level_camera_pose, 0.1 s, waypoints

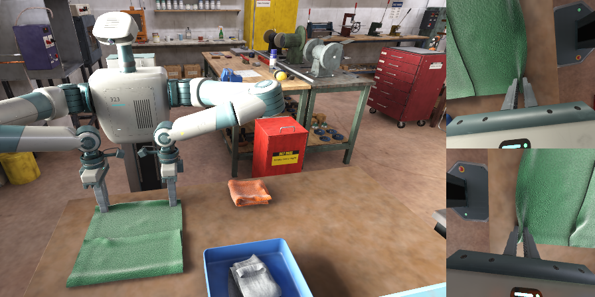R -411 625 705, 2 100 -7, 15 -7 -99, 14. L -178 625 736, 1 100 -7, -15 8 99, 13. Base. Camera 1499, 0 49 87, 100 0 0
R397656426502600493515493401014 L455656434501600493485508599013 B500500500

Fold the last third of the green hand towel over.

R397657425501600493513493401007 L456657433501600492486508599006
